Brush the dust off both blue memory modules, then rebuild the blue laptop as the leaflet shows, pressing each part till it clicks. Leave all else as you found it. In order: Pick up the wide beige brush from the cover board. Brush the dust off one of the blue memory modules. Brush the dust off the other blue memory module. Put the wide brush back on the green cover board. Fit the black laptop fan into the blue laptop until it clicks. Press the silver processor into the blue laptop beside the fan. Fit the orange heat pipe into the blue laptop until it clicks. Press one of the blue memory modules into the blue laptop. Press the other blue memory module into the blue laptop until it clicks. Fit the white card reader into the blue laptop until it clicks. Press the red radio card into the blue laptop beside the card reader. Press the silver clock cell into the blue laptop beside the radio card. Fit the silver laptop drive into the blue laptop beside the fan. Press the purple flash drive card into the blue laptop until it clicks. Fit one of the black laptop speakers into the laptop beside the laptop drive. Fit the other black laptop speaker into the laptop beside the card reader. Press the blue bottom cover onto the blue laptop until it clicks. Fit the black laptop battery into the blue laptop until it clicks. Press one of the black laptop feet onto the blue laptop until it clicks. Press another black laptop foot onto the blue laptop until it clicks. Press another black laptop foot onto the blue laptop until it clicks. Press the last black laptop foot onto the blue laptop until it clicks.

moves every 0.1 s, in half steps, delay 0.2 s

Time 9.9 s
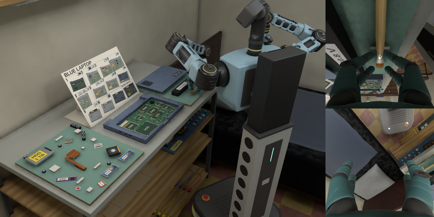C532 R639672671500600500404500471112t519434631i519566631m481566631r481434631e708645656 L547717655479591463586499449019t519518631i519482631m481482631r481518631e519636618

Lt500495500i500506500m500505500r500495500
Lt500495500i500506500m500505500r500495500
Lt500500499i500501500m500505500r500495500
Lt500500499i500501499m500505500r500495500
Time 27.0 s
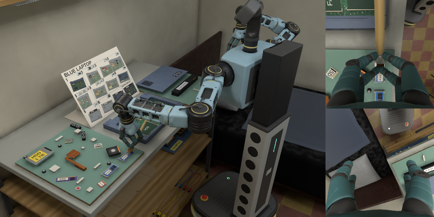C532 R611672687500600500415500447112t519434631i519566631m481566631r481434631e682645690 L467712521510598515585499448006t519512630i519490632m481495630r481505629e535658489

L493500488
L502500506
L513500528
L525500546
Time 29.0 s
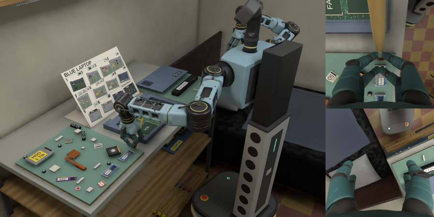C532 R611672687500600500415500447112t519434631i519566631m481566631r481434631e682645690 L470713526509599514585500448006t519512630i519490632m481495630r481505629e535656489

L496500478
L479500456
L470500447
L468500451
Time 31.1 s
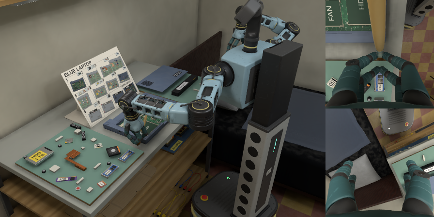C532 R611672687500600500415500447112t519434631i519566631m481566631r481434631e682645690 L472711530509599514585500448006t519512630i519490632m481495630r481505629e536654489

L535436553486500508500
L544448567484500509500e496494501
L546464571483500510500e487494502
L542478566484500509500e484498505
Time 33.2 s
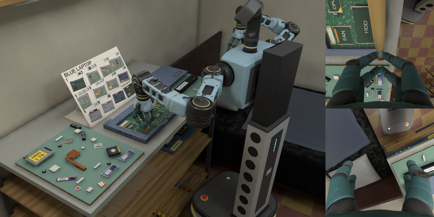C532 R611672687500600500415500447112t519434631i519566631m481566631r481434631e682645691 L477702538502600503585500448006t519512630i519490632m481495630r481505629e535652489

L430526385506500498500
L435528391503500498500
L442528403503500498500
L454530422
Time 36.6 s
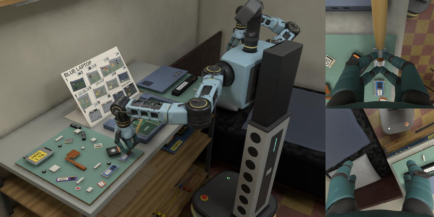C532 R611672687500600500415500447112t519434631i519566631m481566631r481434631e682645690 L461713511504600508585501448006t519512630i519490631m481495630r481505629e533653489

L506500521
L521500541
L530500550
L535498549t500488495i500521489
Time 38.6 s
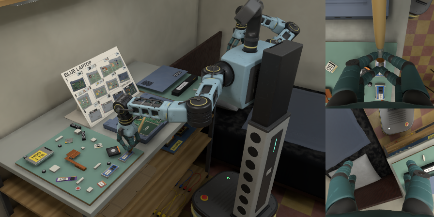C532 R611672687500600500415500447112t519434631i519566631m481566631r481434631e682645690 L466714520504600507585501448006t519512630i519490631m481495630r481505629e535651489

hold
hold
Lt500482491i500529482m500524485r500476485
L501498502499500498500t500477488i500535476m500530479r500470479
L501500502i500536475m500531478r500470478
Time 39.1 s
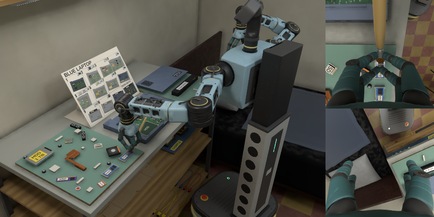C532 R611672687500600500415500447112t519434631i519566631m481566631r481434631e682645690 L466714520504600508585501448006t519512630i519490631m481495630r481505629e535651489

Lt500477488r500470478
L499500496
L496500485
L489500473
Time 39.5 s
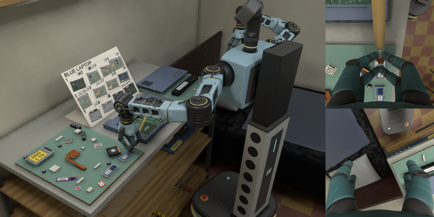C532 R611672687500600500415500447112t519434631i519566631m481566631r481434631e682645690 L466714520505600507585500448005t518511630i519490631m481495629r481505629e534651489

L483500460
L476500455
L473500458
L478502474
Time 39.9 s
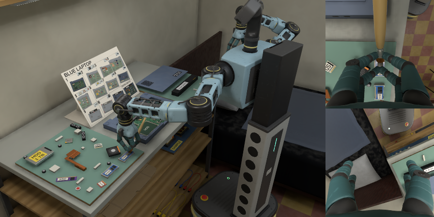C532 R611672687500600500415500447112t519434631i519566631m481566631r481434631e682645690 L464714516505600507585500448005t518511630i519490631m481495629r481505629e534651489

L490502497
L506500521
L520500543
L530500550
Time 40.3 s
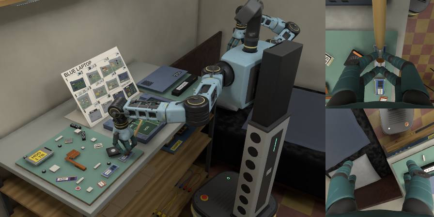C532 R611672687500600500415500447112t519434631i519566631m481566631r481434631e682645690 L461714513505600507585500448005t518511630i519490631m481495629r481505629e532651490

L533500547
L528500527
L512500499
L495502474
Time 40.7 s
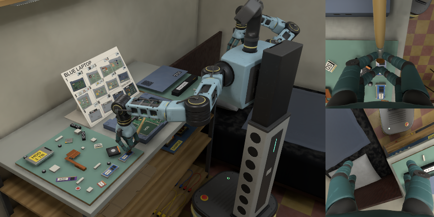C532 R611672687500600500415500447112t519434631i519566631m481566631r481434631e682645690 L465714519504600507585500448005t518511630i519490631m481495629r481505629e534650489

L482502456
L474502452
L472500456
L478500474
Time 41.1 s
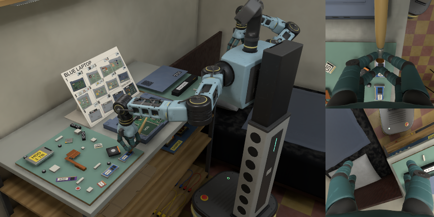C532 R611672687500600500415500447112t519434631i519566631m481566631r481434631e682645690 L464714516505600507585500448005t518511630i519490631m481495629r481505629e534650489

L490500497
L506502521
L520500543
L530500550
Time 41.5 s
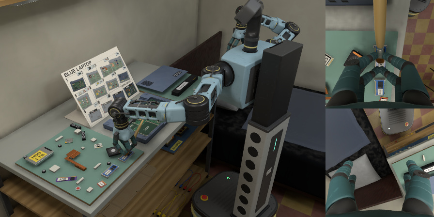C532 R611672687500600500415500447112t519434631i519566631m481566631r481434631e682645690 L461714513505600507585500448005t518511630i519490631m481495629r481505629e532650490

L533498547
L528500534
L520500520
hold
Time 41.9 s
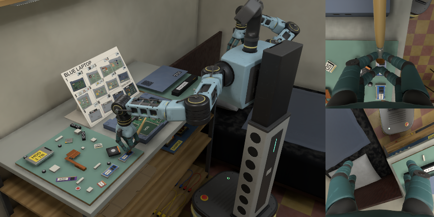C532 R611672687500600500415500447112t519434631i519566631m481566631r481434631e682645690 L465714519505600507585500448005t518511630i519490631m481495629r481505629e534649489

hold
hold
hold
L502488499
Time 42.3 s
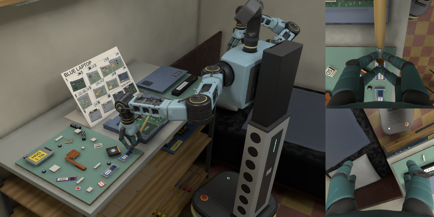C532 R611672687500600500415500447112t519434631i519566631m481566631r481434631e682645690 L467715521505600507585500448005t518511630i519490631m481495629r481505629e534649489

L499478496502500499500
L489472478504500499500
L476470458506500498500
L460478430508500497500
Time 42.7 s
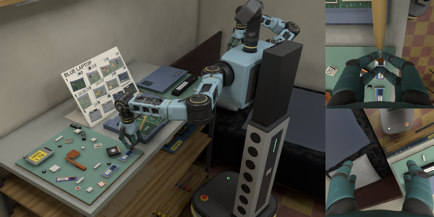C532 R611672687500600500415500447112t519434631i519566631m481566631r481434631e682645690 L466712520505600508585500448005t518511630i519490631m481495629r481505629e534649489

L447486410506500495500
L440494397506500495500
L439498393505498496500
L443502398506500498500
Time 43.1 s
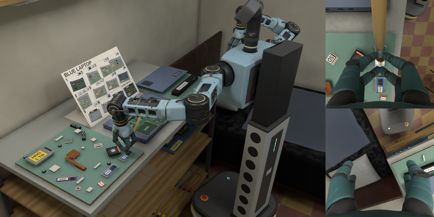C532 R611672687500600500415500447112t519434631i519566631m481566631r481434631e682645690 L459710509507599512585500448005t518511630i519490631m481495629r481505629e530649491

L448504409504500499500
L458512424
L467518440502500499500
L480522460
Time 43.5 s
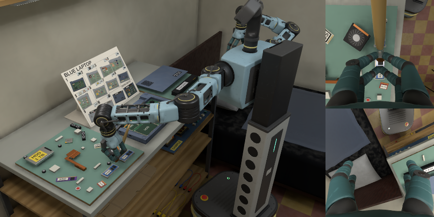C532 R611672687500600500415500447112t519434631i519566631m481566631r481434631e682645690 L450711494509598516585500448005t518511630i519490631m481495629r481505629e522650495

L487522477
hold
L499508496
hold
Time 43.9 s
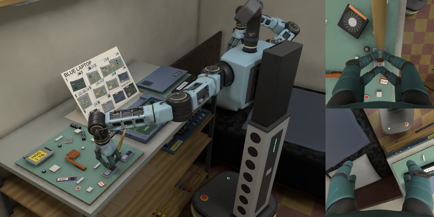C532 R611672687500600500415500447112t519434631i519566631m481566631r481434631e682645690 L448714490510598516585500448005t518511630i519490631m481495629r481505629e517651498

L502504499498500501500
hold
L502502499
hold
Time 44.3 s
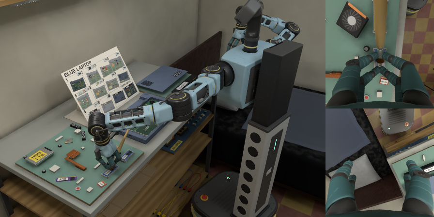C532 R611672687500600500415500447112t519434631i519566631m481566631r481434631e682645690 L448714490509598515585500448005t518511630i519490631m481495629r481505629e517651497

hold
L500500497
hold
hold
hold
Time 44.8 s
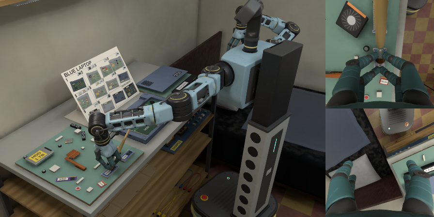C532 R611672687500600500415500447112t519434631i519566631m481566631r481434631e682645690 L448714490509598515585500448005t518511630i519490631m481495629r481505629e517651497

L496500495
L491502492
L489502486
L489500486
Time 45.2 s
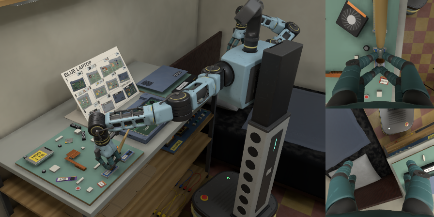C532 R611672687500600500415500447112t519434631i519566631m481566631r481434631e682645690 L447714489509598515585500448005t518511630i519490631m481495629r481505629e516651498

L496500498
L505500514
L516500531
L522500539
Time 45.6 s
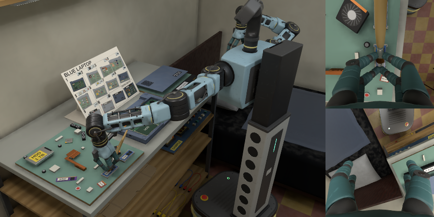C532 R611672687500600500415500447112t519434631i519566631m481566631r481434631e682645690 L446714489509598515585500448005t518511630i519490631m481495629r481505629e515651499

L527498539i499536474
L528498534
L520498513
L508500491
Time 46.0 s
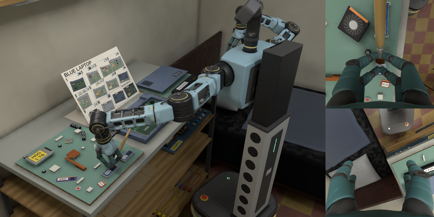C532 R611672687500600500415500447112t519434631i519566631m481566631r481434631e682645690 L449714494509599515585500448005t518511630i519490631m481495629r481505629e520650496

L494500472
L484500462500500500500
L476500458
L475502464
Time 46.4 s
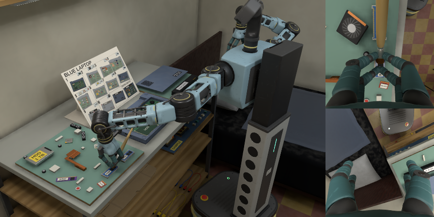C532 R611672687500600500415500447112t519434631i519566631m481566631r481434631e682645690 L450714492509598515585500448005t518512630i519490631m481495629r481505629e519650496

L484502485
L497500510
L510500530
L520498540
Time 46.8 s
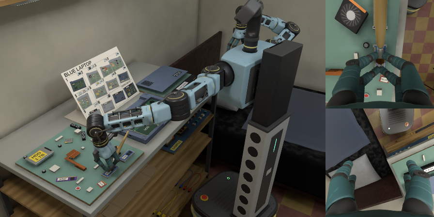C532 R611672687500600500415500447112t519434631i519566631m481566631r481434631e682645690 L446715489509598515585500448005t518512630i519490631m481495629r481505629e515651499

L526498541
L528498534
L520498513
L508500491
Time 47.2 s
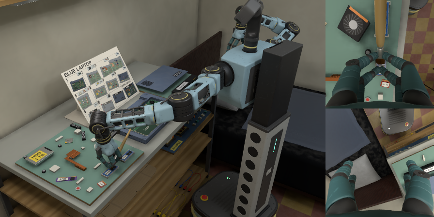C532 R611672687500600500415500447112t519434631i519566631m481566631r481434631e682645690 L449715494509599514585500448005t518512630i519490631m481495629r481505629e520650496

L495500471
L485502461
L479502459
L475500464
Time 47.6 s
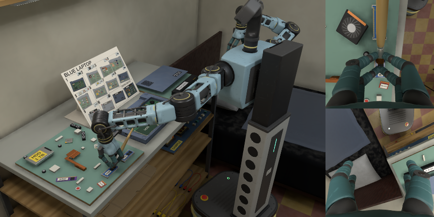C532 R611672687500600500415500447112t519434631i519566631m481566631r481434631e682645690 L449715491509598515585500448005t518512630i519490631m481495629r481505629e519650496

L484500485
L496500511
L511500534
L525500546
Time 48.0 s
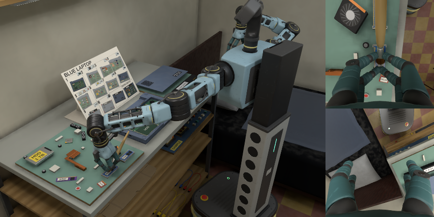C532 R611672687500600500415500447112t519434631i519566631m481566631r481434631e682645690 L447715488509598515585500448005t518512630i519490631m481495629r481505629e515651499

L532498546
L533498537
L527498525
hold
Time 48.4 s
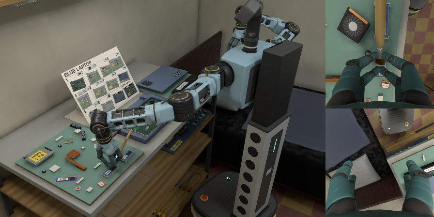C532 R611672687500600500415500447112t519434631i519566631m481566631r481434631e682645690 L450715495509599514585500448005t518512630i519490631m481495629r481505629e520649495

hold
hold
hold
hold
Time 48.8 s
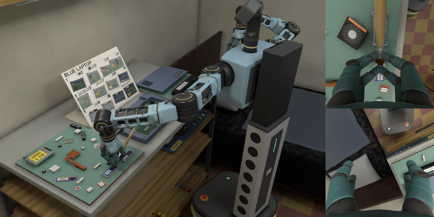C532 R611672687500600500415500447112t519434631i519566631m481566631r481434631e682645690 L452715496509599515585500448005t518512630i519490631m481495629r481505629e522649494

L503486500
L502470503
L508446511498500501500
L518428527497500502500
L539424561495500504500
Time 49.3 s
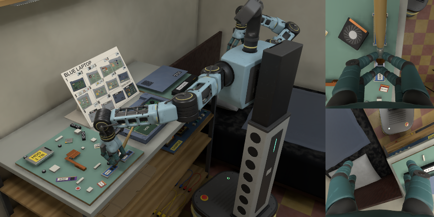C532 R611672687500600500415500447112t519434631i519566631m481566631r481434631e682645690 L452713497509599515585500448005t518512630i519490631m481495629r481505629e523649494

L562430596491500504500
L581450627489500506500
L593470646489500506500e560488480
L596486650490500507500e545496486
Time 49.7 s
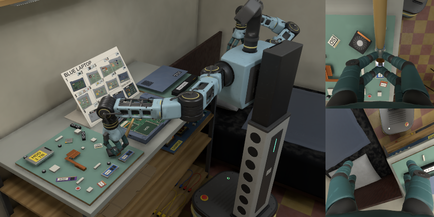C532 R611672687500600500415500447112t519434631i519566631m481566631r481434631e682645691 L457702506507599511585500448005t518512630i519490631m481495629r481505629e531645491

L594494647492500506500
L586498633492500506500
L578500619491500504500
L565500599492500503500
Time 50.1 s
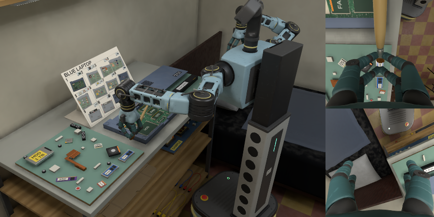C532 R611672687500600500415500447112t519434631i519566631m481566631r481434631e682645690 L470699527503600505586500448005t518512630i519490631m481495629r481505629e537644489

L553500583495500504500
L539500561
L528500544
L517500525
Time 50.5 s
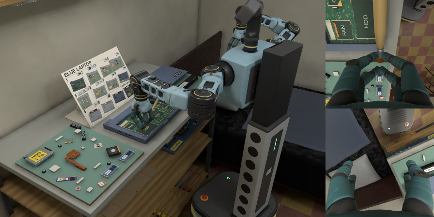C532 R611672687500600500415500447112t519434631i519566631m481566631r481434631e682645690 L480699542500600500586500448005t518512630i519490631m481495629r481505629e535643489

Li499536474
hold
Li499536474
Li499536474
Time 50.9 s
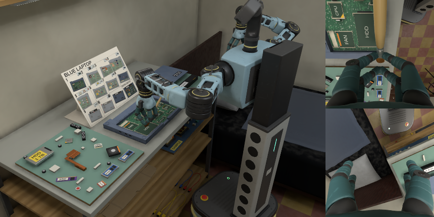C532 R611672687500600500415500447112t519434631i519566631m481566631r481434631e682645690 L482700546500600500586500448005t518512630i519490631m481495629r481505629e534643490

Li499536474
Li499536474
Li499536474
Li499536474
Li499536474
L503498500i499536474
L506500511i499536474
L513500523498500501500i499536474
L521502547495500504500i499536474e465508514
L532502571491500504500i499536474
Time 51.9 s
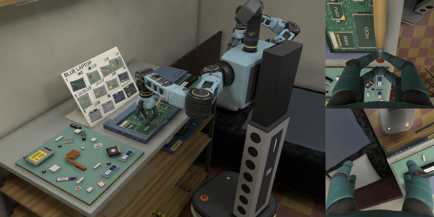C532 R611672687500600500415500447112t519434631i519566631m481566631r481434631e682645690 L483700548500600500586500448005t518512630i519490631m481495629r481505629e533643490

L542504601489500506500i499536474
L553506626488500507500i499536474
L563508646486500508500i499536474
L571508657484500509500i499536474
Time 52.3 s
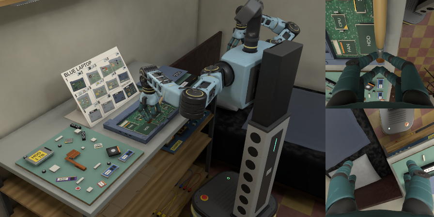C532 R611672687500600500415500447112t519434631i519566631m481566631r481434631e682645690 L487700558498600496586500448005t518512630i519490631m481495629r481505629e522645495

L578508662486500511500i498536474
L579506664487500510500i498536474e355560696
L583506663487500510500i498536474e381560721
L586504663487500510500i498536474e410532736
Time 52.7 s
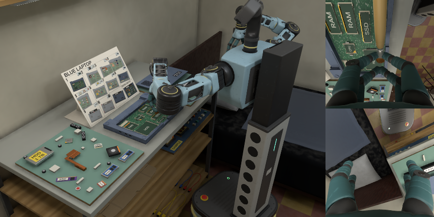C532 R611672687500600500415500447112t519434631i519566631m481566631r481434631e682645691 L497701581493599487586499448005t518512630i519490631m481495629r481505629e498652516

L590504662486500511500i498536474e442496745
L594504660486500511500i498536474e472460742
L598502656484500512500i498536474e506424734
L602502651484500512500i498536474e539404724
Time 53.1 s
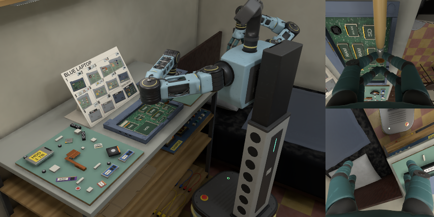C532 R611672687500600500415500447112t519434631i519566631m481566631r481434631e682645690 L509702606489597479586499448005t518512630i519490631m481495629r481505629e486655552

L606502646486500511500i498536474e572406714
L606500640486498511500i498536474e595426694
L607502632487498510500i498536474e613446675
L603502623487498510500i498536474e622472654
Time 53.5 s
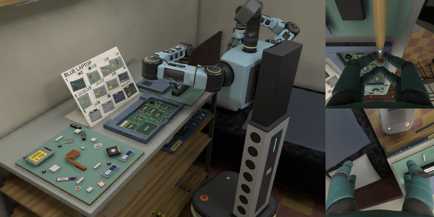C532 R611672687500600500415500447112t519434631i519566631m481566631r481434631e682645690 L525703629483594470586499448005t518512630i519490631m481495629r481505629e494642586

L595506609490500507500i498536474e619492628
L583512593492500506500i498536474
L566522573495500504500i498536474
L549528555497500502500i498536474
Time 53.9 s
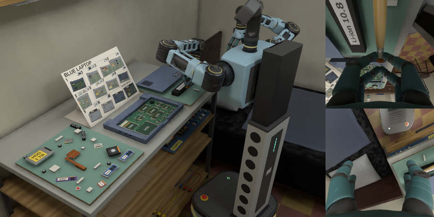C532 R612672687500600500415500447112t519434631i519566631m481566631r481434631e682645690 L540703647478590462586500449005t518512630i519490631m481495629r481505629e512639607

L532530536i498536474
L517528520i498536474
L506520508i498536474
L501512502i498536474
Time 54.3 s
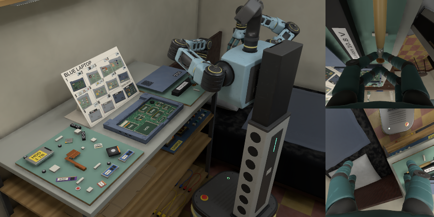C532 R611672687500600500415500447112t519434631i519566631m481566631r481434631e682645690 L548708656476588460586500449005t518512630i519490631m481495629r481505629e522643614

Li498536474
Li498536474
Li498536474
Li498536474
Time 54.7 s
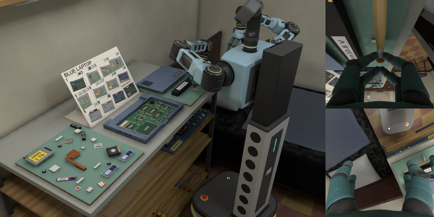C532 R611672687500600500415500447112t519434631i519566631m481566631r481434631e682645690 L548709657476589460586500449005t518512630i519490631m481495629r481505629e522644615

Li498536474
Li498536474
Li498536474
Lt501478488i498536474
Li498536474
Li498536474
L499498496i498536474
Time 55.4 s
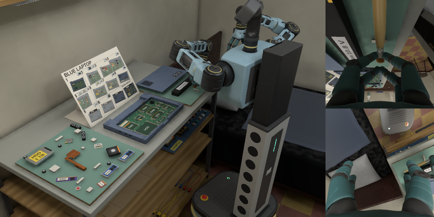C532 R611672687500600500415500447112t519434631i519566631m481566631r481434631e682645690 L548709657476589460586500449005t519512630i519490631m481495629r481505629e522644615

Li498536474
Li498536474
Li498536474
Li498536474
Li498536474
Li499536474
Li499536474
L498500494i499536474
L496504491i499536474
L491510484i499536474
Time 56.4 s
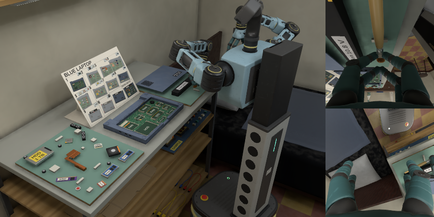C532 R611672687500600500415500447112t519434631i519566631m481566631r481434631e682645690 L548709656476589460586500449005t519512630i519490631m481495629r481505629e522644614

L486516478
L483522475
L485526474
L487526477499500498500
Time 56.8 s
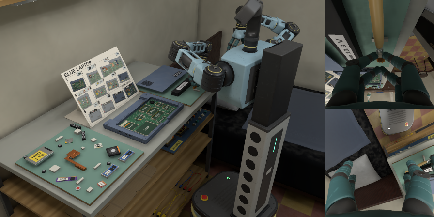C532 R611672687500600500415500447112t519434631i519566631m481566631r481434631e682645690 L546711655476589460586500449005t520512630i519490631m481495629r481505629e519644613

L490526480
L492522486
L494516489
L498510494
